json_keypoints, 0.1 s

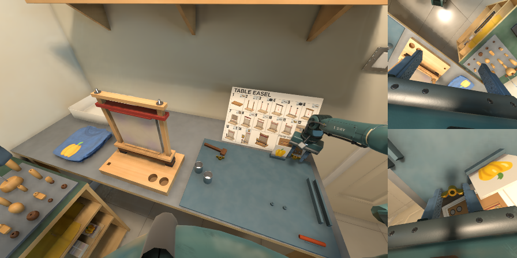R 465 -573 44, 0 0 -100, 74 67 0, 41. L 291 300 440, 0 0 -100, 0 100 0, 110. Base. Camera 113 -14 608, 74 -13 -66, -17 -99 0
{"right": {"points": [465.4, -572.7, 164.4, 443.0, -593.2, 44.4, 488.0, -552.7, 44.4]}, "left": {"points": [290.7, 300.4, 559.9, 290.6, 365.3, 439.9, 290.7, 235.3, 439.9]}, "base": [0.0, 0.0, 0.000]}

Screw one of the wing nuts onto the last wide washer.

{"right": {"points": [449.8, -566.8, 209.2, 431.6, -584.7, 89.2, 468.4, -549.4, 89.2]}, "left": {"points": [290.4, 300.4, 560.0, 290.3, 365.4, 440.0, 290.5, 235.4, 440.0]}, "base": [0.1, 0.2, 0.000]}
